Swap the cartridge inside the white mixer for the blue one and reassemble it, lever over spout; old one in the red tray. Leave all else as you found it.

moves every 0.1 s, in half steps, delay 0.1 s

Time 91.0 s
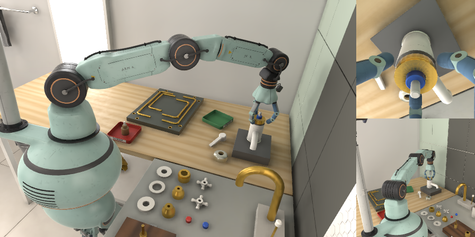C534 R588641466500600501521501402060t500462646i533519646m467519647e503570448

R500500500501390498500
R500500500503392499500
R500500500500392500500
R500500500500388500500
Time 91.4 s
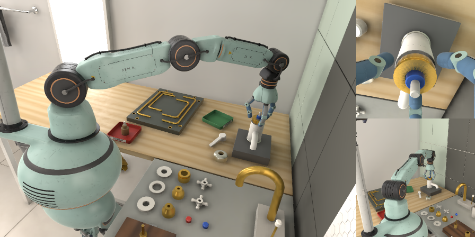C534 R588641466499600501586501450060t500462646i532519646m467519647e504570448

R500500500500390500500
R500500500500390500500
R499500502502392501500
R500500500502392501500
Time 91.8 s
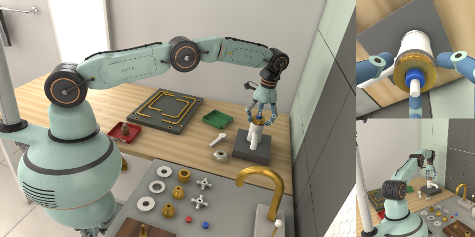C534 R588641465499600499595501531060t500462646i532519646m467519647e504571449

R500500500501390498500
R500498500501390498500
R498498499500390500500
R500502500500392500500
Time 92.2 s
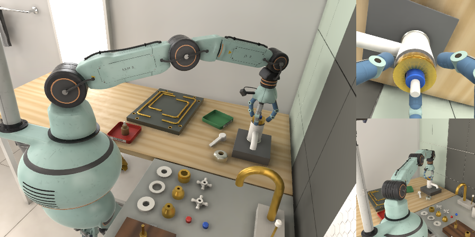C534 R588641466500600499543501591060t500462646i532519646m467519647e503570449

R500500500500392500500
R500500500501390498500
R500500500501392498500
R500498500500390500500
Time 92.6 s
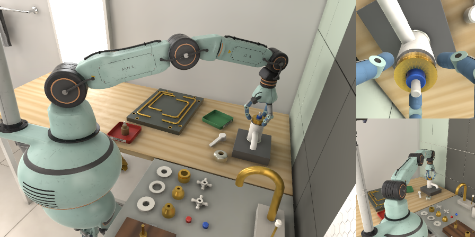C534 R588641466501600499463501593060t500462646i532519646m467519647e503568449

R500500500500388500500
R500500500502392501500
R500498500500412500500
R500500500500436500500
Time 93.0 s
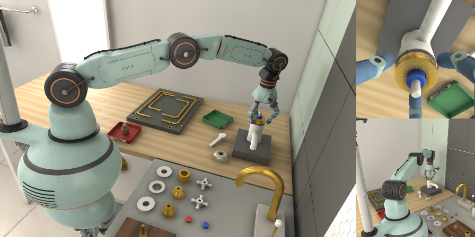C534 R588641466501600500407501537060t500462646i532519646m467519647e503568449

R500500500501466498500
hold
R500500500500500500500
hold
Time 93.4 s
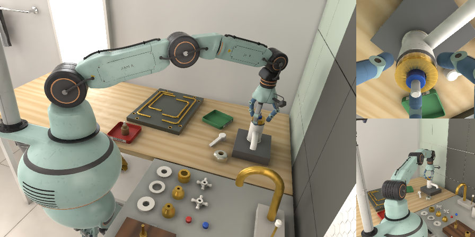C534 R588641465501600500400501507060t500462646i532519646m467519647e503567449

hold
R500500500500494500500t500505500i496498500m505497500
R500500500500490500500
Rt500505500
